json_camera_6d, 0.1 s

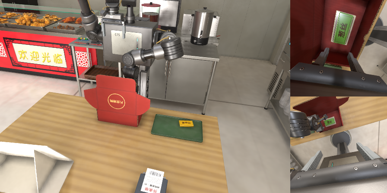R -180 -355 1181, -3 84 54, -97 -16 19, 110. L -87 31 1266, -4 84 54, 21 -52 83, 60. Base. Camera 836, 4 -84 -54
{"right": {"position": [-0.180, -0.355, 1.181], "rotation": [-0.252, 0.516, -0.819, -0.967, -0.165, 0.194], "gripper": 0.110}, "left": {"position": [-0.087, 0.031, 1.266], "rotation": [-0.978, -0.142, 0.153, 0.205, -0.523, 0.827], "gripper": 0.060}, "base": [0.000, 0.000, 0.000]}

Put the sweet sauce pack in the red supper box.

{"right": {"position": [-0.179, -0.354, 1.180], "rotation": [-0.252, 0.516, -0.819, -0.967, -0.166, 0.193], "gripper": 0.110}, "left": {"position": [-0.016, 0.044, 1.256], "rotation": [-0.979, -0.139, 0.150, 0.201, -0.526, 0.826], "gripper": 0.060}, "base": [0.000, 0.000, 0.000]}
